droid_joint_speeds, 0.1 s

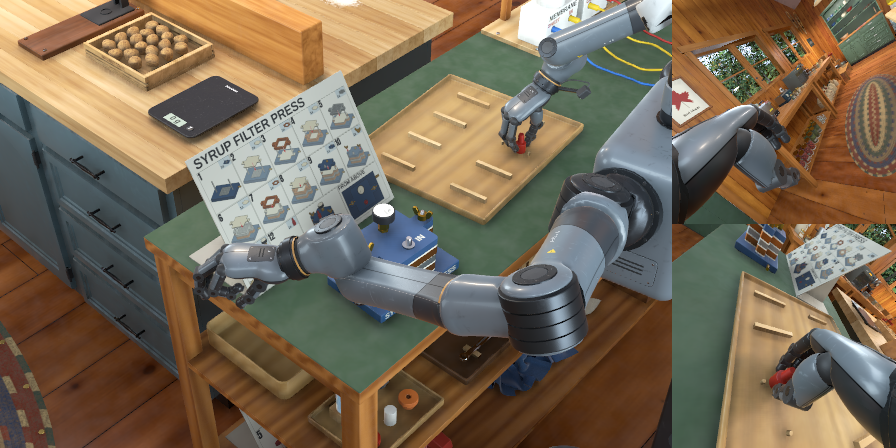R joints 68 97 -99 103 139 -33 -71, 486 -416 28, -1 -1 -100, 57 82 -1, 13, tips 16 30 123, 25 62 124, 6 57 124, -13 40 61. L joints 94 123 -119 125 12 -41 101, 547 507 269, 38 24 -89, -77 -45 -46, 40, tips 17 -18 124, 26 -75 125, 6 -75 124, -13 -40 66. Torso joints 710. Base. Camera -220 1238 1294, 46 -61 -65, -81 -58 -3

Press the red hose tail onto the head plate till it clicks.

[0.00, 0.00, 0.00, 0.00, 0.00, 0.00, 0.00, 0.99, 0.000, 0.000, 0.000, 0.000, 0.000, 0.000, 0.000, 0.000, 0.000, 0.000, 0.000, 0.000, 0.00, 0.00, 0.00, 0.00, 0.00, 0.00, 0.00, 0.58, 0.000, 0.000, 0.000, 0.000, 0.000, 0.000, 0.000, 0.000, 0.000, 0.000, 0.000, 0.000, 0.000, 0.000, 0.000, 0.00]
